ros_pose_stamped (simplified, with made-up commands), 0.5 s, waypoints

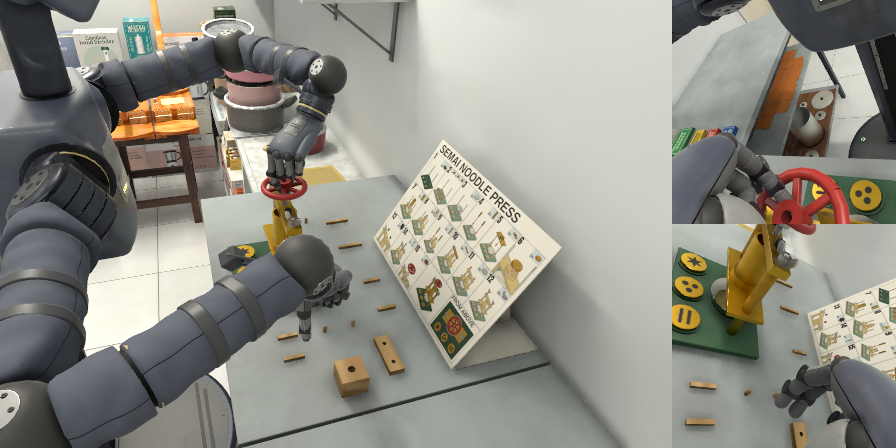R 388 -340 171, 0 1 -100, 53 85 1, 59, tips 15 10 124, 24 84 125, 6 84 125, -10 40 66, -21 39 59. L 420 -42 247, -4 5 -100, 81 58 0, 11, tips 14 -29 124, 15 -65 125, 6 -45 62, -10 -43 56, -22 -42 51. Base. Camera 224 -850 726, 29 76 -57, 94 -34 4
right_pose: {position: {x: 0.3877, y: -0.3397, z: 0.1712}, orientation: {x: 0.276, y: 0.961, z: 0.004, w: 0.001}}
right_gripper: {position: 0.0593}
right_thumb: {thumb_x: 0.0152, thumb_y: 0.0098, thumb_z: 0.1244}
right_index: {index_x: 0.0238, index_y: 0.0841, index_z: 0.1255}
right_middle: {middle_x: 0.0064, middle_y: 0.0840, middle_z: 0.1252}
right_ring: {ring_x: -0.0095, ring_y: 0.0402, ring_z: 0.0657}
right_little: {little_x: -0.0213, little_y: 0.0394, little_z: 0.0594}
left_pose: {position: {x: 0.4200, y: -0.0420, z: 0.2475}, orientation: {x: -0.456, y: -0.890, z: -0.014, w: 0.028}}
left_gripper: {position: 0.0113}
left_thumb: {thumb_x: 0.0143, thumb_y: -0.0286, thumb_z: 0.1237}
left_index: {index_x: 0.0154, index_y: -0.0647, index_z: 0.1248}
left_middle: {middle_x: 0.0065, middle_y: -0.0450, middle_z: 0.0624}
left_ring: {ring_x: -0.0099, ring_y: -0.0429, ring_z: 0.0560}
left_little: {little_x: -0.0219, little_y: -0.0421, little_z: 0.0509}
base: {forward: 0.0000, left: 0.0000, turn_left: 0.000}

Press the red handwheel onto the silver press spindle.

right_pose: {position: {x: 0.3887, y: -0.3402, z: 0.1704}, orientation: {x: 0.276, y: 0.961, z: 0.004, w: 0.000}}
right_gripper: {position: 0.0596}
right_thumb: {thumb_x: 0.0154, thumb_y: 0.0095, thumb_z: 0.1243}
right_index: {index_x: 0.0237, index_y: 0.0840, index_z: 0.1255}
right_middle: {middle_x: 0.0064, middle_y: 0.0842, middle_z: 0.1252}
right_ring: {ring_x: -0.0096, ring_y: 0.0403, ring_z: 0.0657}
right_little: {little_x: -0.0219, little_y: 0.0401, little_z: 0.0590}
left_pose: {position: {x: 0.4206, y: -0.0417, z: 0.2311}, orientation: {x: -0.455, y: -0.890, z: -0.015, w: 0.033}}
left_gripper: {position: 0.0000}
left_thumb: {thumb_x: 0.0173, thumb_y: -0.0554, thumb_z: 0.1137}
left_index: {index_x: 0.0199, index_y: -0.0382, index_z: 0.1141}
left_middle: {middle_x: 0.0065, middle_y: -0.0447, middle_z: 0.0631}
left_ring: {ring_x: -0.0102, ring_y: -0.0424, ring_z: 0.0558}
left_little: {little_x: -0.0215, little_y: -0.0420, little_z: 0.0510}
base: {forward: 0.0001, left: 0.0000, turn_left: 0.000}
